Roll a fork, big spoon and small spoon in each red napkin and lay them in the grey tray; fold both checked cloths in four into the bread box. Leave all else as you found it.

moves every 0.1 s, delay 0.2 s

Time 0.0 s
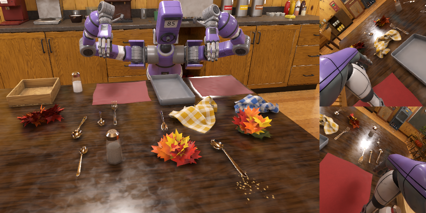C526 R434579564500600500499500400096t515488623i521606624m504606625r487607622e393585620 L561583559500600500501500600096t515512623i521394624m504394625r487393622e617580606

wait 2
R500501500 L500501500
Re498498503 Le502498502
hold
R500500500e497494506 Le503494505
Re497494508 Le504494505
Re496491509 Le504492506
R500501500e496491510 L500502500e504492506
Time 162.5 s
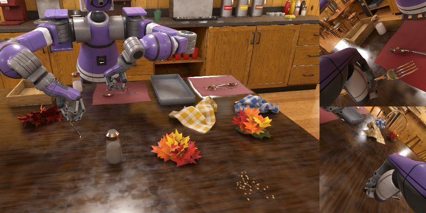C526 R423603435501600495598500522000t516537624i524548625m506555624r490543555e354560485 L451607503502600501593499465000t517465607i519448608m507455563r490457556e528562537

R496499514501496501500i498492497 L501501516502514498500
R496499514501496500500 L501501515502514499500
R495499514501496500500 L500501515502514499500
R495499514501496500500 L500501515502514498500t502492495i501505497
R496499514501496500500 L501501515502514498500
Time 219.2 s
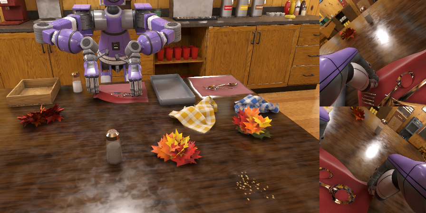C526 R422615526501600495517495402000t515544622i522556625m504554624r487552622e349559583 L467621529501600495483505598000t514457624i521448626m504448625r488450622e518562607

R500495502
R500496501
hold
R500499500
hold
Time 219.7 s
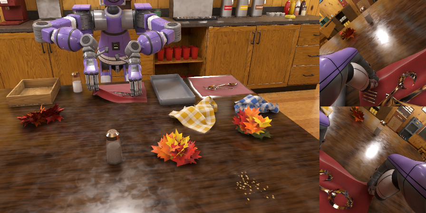C526 R422613527501600495517495402000t515544622i522556625m504554624r487552622e348558584 L467621529501600495483505598000t514457624i521448626m504448625r488450622e518562607

hold
Lt501500499i500501499m500498500r500497500
Lt501510501i500491501m500492501r499489501
L499499499t500520501i501482501m500481501r500484500
L499499498501500500500t500522501i500480500m501484500r500482500
L499499498t500515500m500487499r501489499
L499499498501500500500m500493500r500491500
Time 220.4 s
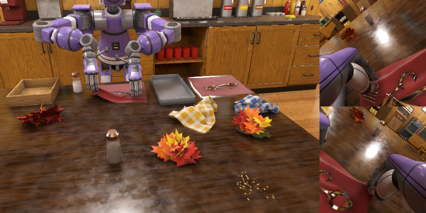C526 R422613527501600495517495402000t515544622i522556625m504554624r487552622e348557583 L466621529501600495483505598011t515466625i521440626m504440626r487440622e517562606

L500498498501500500500m500496500r500495500
L500498498501500500500
L499499499501500501500
L499499499501500501500
L499499498501500500500
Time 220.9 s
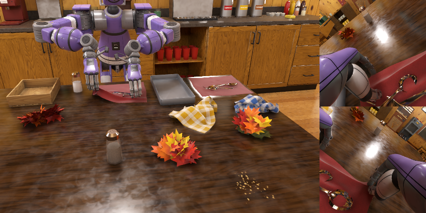C526 R422613527501600495517495402000t515544622i522556625m504554624r487552622e348557583 L466621528501600497483503599039t515481625i521426626m504426625r488425622e516561606

L499498498501500500500
L499500498
L499501498
L499504498
L499506498
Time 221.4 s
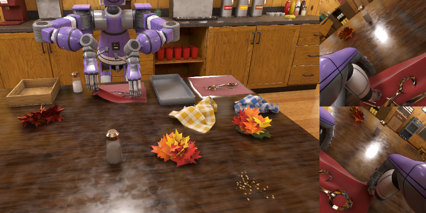C526 R422613527501600495517495402000t515544622i522556625m504554624r487552622e348557583 L466620527500600499483501599040t515481625i521426626m504426625r488425622e515561605

L499508498499500499500
L499508499
L499507499499500500500
L499505499
L500504500
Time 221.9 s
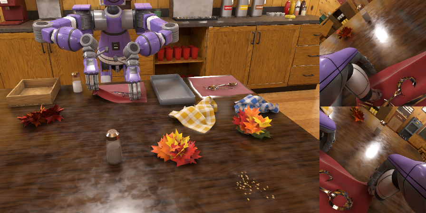C526 R422613527501600495517495402000t515544622i522556625m504554624r487552622e348557583 L465623526501600498483502599040t515481625i521426626m504426625r488425622e514563604

L500504500
L500503500
L500502500
hold
hold
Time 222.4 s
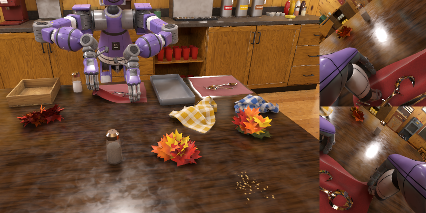C526 R422613527501600495517495402000t515544622i522556625m504554624r487552622e348557583 L465625526500600498483502599040t514481625i521426626m504426625r488425622e514564604

Lt501500500
L500502500
L500503500
hold
R500500500 Lt501497500i500502500m500501500r500505500
Lt501492499i500505499m500502500r500507500
Lt501499500i500501500m500501500r500503500
Lt501493499i500504500m500502500r500504500
Lt500499500i500501500m500502500r500499500
Lt500496500i500502500m500501500r500503500
Lt501489498i499506499m500504499r500503500
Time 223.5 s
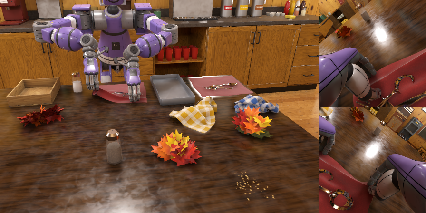C526 R422613527501600495517495402000t515544622i522556625m504554624r487552622e348557584 L465626526500600498483502599034t515478624i521429625m504427625r488431622e514564604

Lt502481495i499510497m500506498
Lt502481494i499511497m500506498r500503500
L500502500t501489497m500505499r500503500
Lt500499500i500502500r500503500
L500502500t499505503i500498501m500501501r500503500
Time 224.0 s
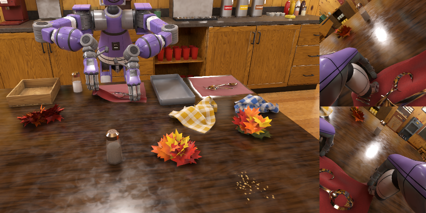C526 R422613527501600495517495402000t515544622i522556625m504554624r487552622e348557584 L465626526500600498483502599008t517460620i520440623m504434623r488435622e514565604

L500503500t499507503i501497502r500503500
Lt499507503
L500504501500500500500t499506502i500497502m500499502r500502500
Lr500502500
L500504501t499506502i500496501r500501500
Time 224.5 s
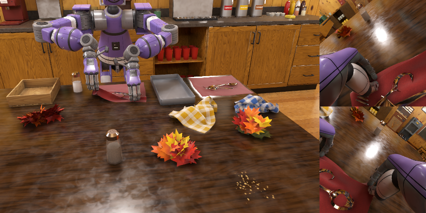C526 R422612527501600495517495402000t515544622i522556625m504554624r487552622e348557584 L465626526500600497483503598007t516462622i521442623m504437624r488439622e514565604

Lt499507502i500495501m500498501r500497500
L500503501t499509502i501493501m500497501r500494500
Lr500493500
Lt500508502i500497501m500499501r500497500
Lt500507502i500499501
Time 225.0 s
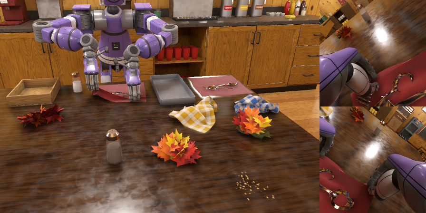C526 R422613527501600495517495402000t515544622i522556625m504554624r487552622e348557584 L465626526500600497483503598012t515464622i521439624m504437624r488438622e514565605

Lt500504502i500498501m500499501r500504500
Lt501494499i500503499m500502499r500505500
L501503501t501486496i500507497m500504498r500505500
Lt502484495i500509497m500505498
Lt502486495i500508498m500504499
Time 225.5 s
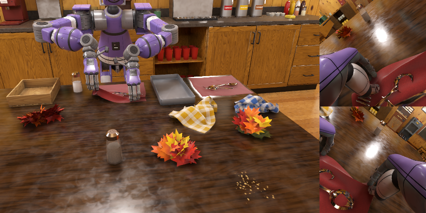C526 R422612527501600495517495402000t515544622i522556625m504554624r487552622e348557584 L465626526500600497483503598016t515467624i521435625m504436625r488437622e514565605

L500502500t501491497r500501500
Li499505499m500503500r500501500
Lr500502500
L500503500t500495498i500504499r500502500
L500503500t500498500i500503500m500502500r500502500
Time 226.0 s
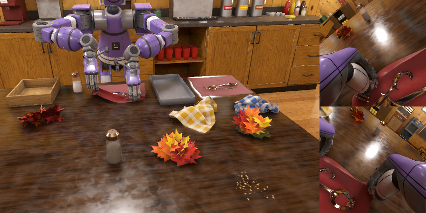C526 R422612527501600495517495402000t515544622i522556625m504554624r487552622e348557584 L465626526500600497483503598000t516456621i521442623m504440624r488441622e514565605

Lt500495499i500504500
Li500504499m500502500r500501500
Lt501489496i500507498m500504499r500502500
L500503501
Lt501488495i500508497m500505498
L500503500t501487494m500505498r500501500
L500502500i499509496
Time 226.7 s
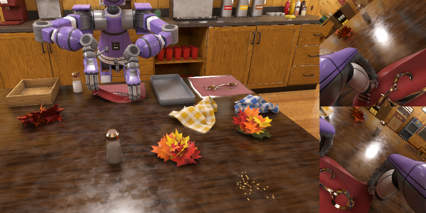C526 R422613527501600495517495402000t515544622i522556625m504554624r487552622e348557584 L465626526500600497483503598000t516457622i521442624m504442624r488445622e514565605

Li499509497
hold
L500503500
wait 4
L500502501
L500501501
L500500500
L500498500500500500500r500501500
L500496500499500500500
L501495500
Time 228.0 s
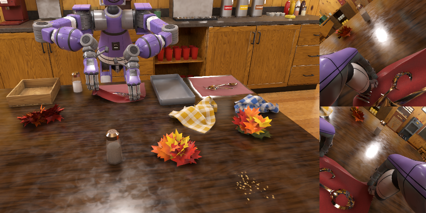C526 R422613527501600495517495402000t515544622i522556625m504554624r487552622e348557584 L465626526500600497483503598000t516457622i521442625m504442624r488445622e514565605

L500494500499500499500
L500494500m501504499
L500494501
L500493502
L500492503t501486494i500510496m500504498
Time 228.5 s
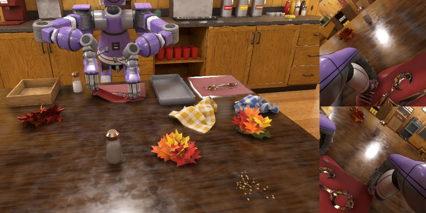C526 R422613527501600495517495402000t515544622i522556625m504554624r487552622e348557584 L465623526501600496483504598000t516456622i521442625m504443624r488446622e514564605

L500492504
L500493504
L500493504
L500493504
L500493504
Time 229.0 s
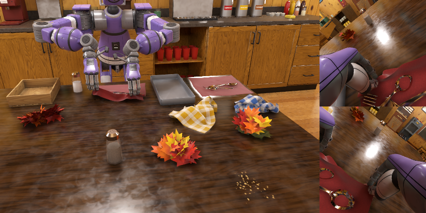C526 R422613527501600495517495402000t515544622i522556625m504554624r487552622e348557584 L465620528501600495483505598000t516457622i521442625m504443624r488446622e516562605

L500493504
L500492504
L500493504
L500494503
L500496502
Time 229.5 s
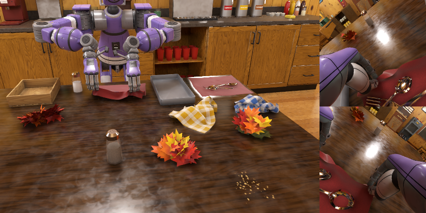C526 R422613527501600495517495402000t515544622i522556625m504554624r487552622e348557584 L465616530501600496483505598000t516457622i521442625m504443624r488446622e517560606

L500497501
hold
hold
hold
hold
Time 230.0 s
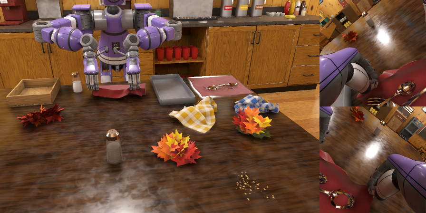C526 R422613527501600495517495402000t515544622i522556625m504554624r487552622e348557584 L465614531501600496483505598000t516456622i521442625m504443624r488446622e518560607

hold
hold
hold
hold
hold
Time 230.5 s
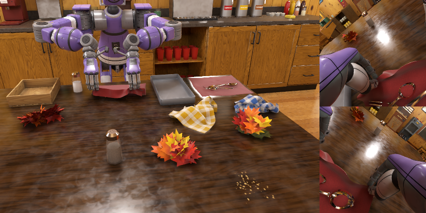C526 R422613527501600495517495402000t515544622i522556625m504554624r487552622e348557584 L465614531501600496483505598000t516456622i521442625m504443624r488446622e518560607

hold
hold
hold
hold
hold
